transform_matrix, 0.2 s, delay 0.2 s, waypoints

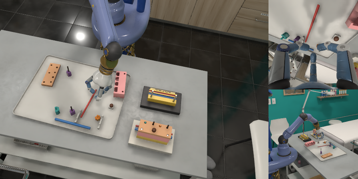R 631 73 898, 29 -22 -93, 28 95 -14, 24, tips 0 -20 132, 17 10 133, -17 10 133. Base. Camera 1162 271 1805, -56 -3 -83, -20 98 9
matrix: -0.917 0.278 0.287 0.631 0.220 0.951 -0.218 0.073 -0.334 -0.137 -0.933 0.898; gripper: 0.024; thumb: 0.000 -0.020 0.132; index: 0.017 0.010 0.133; middle: -0.017 0.010 0.133
base: 0.000 0.000 0.000

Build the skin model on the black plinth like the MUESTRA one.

matrix: -0.974 0.184 0.130 0.632 0.172 0.980 -0.098 0.049 -0.146 -0.073 -0.987 0.884; thumb: 0.000 -0.020 0.133; middle: -0.017 0.010 0.132
